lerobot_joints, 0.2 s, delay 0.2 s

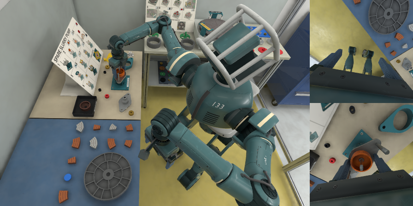R joints 70 117 -72 117 -82 86 -106, 237 -528 93, 0 0 -100, -95 -31 0, 69. L joints 111 23 -83 95 -69 103 -104, 413 56 247, 0 0 -100, 0 -100 0, 110. Torso joints 298. Base. Camera 627 235 889, -42 -45 -79, -79 61 8
{"right_j1.pos": 69.8, "right_j2.pos": 116.6, "right_j3.pos": -72.1, "right_j4.pos": 116.9, "right_j5.pos": -82.4, "right_j6.pos": 85.9, "right_j7.pos": -106.4, "right_grip.pos": 63, "left_j1.pos": 111.2, "left_j2.pos": 23.2, "left_j3.pos": -83.1, "left_j4.pos": 95.0, "left_j5.pos": -68.7, "left_j6.pos": 102.8, "left_j7.pos": -104.4, "left_grip.pos": 100, "t1.pos": 297.9, "forward.pos": 0.0, "left.pos": 0.0, "turn_left.pos": 0.0}

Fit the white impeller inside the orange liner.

{"right_j1.pos": 73.2, "right_j2.pos": 116.1, "right_j3.pos": -68.5, "right_j4.pos": 116.1, "right_j5.pos": -80.8, "right_j6.pos": 92.6, "right_j7.pos": -106.3, "right_grip.pos": 26, "left_j1.pos": 111.1, "left_j2.pos": 23.2, "left_j3.pos": -83.2, "left_j4.pos": 95.2, "left_j5.pos": -68.8, "left_j6.pos": 102.7, "left_j7.pos": -104.4, "left_grip.pos": 100, "t1.pos": 299.6, "forward.pos": 0.0, "left.pos": 0.0, "turn_left.pos": 0.0}
